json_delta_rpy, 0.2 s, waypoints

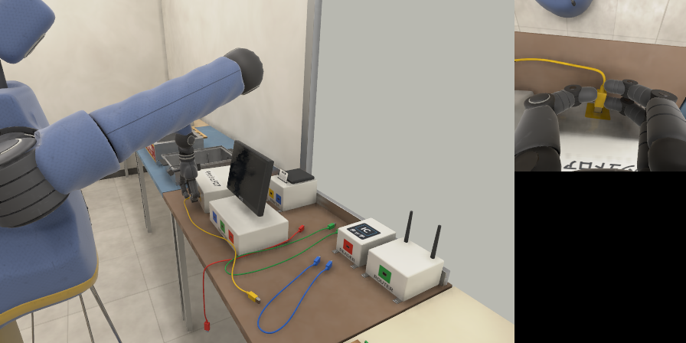R 567 282 40, 3 2 -100, 5 100 2, 9, tips 0 -16 158, 15 15 159, -15 16 159. Base. Camera 159 -929 658, 48 80 -37, 86 -52 0

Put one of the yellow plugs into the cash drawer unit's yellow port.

{"arm": {"position": {"x": 3.2, "y": -0.3, "z": 0.0}, "grip": 0.00, "thumb": {"thumb_x": 0.0, "thumb_y": 7.7, "thumb_z": -4.2}, "index": {"index_x": 0.0, "index_y": -4.8, "index_z": -2.1}, "middle": {"middle_x": 0.0, "middle_y": -6.4, "middle_z": -2.6}}, "base": {"forward": 0.0, "left": 0.1, "turn_left": 0.0}}
